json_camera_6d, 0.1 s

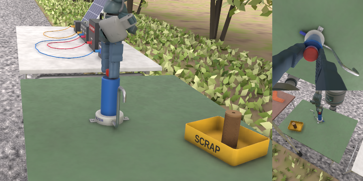R -69 -52 1120, -7 95 30, 51 29 -81, 31. Camera 1250, 6 -95 -30
{"arm": {"position": [-0.069, -0.052, 1.120], "rotation": [0.860, -0.097, 0.501, 0.506, 0.291, -0.812], "gripper": 0.031}}

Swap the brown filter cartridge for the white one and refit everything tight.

{"arm": {"position": [-0.068, -0.051, 1.120], "rotation": [0.860, -0.096, 0.501, 0.506, 0.292, -0.812], "gripper": 0.046}}
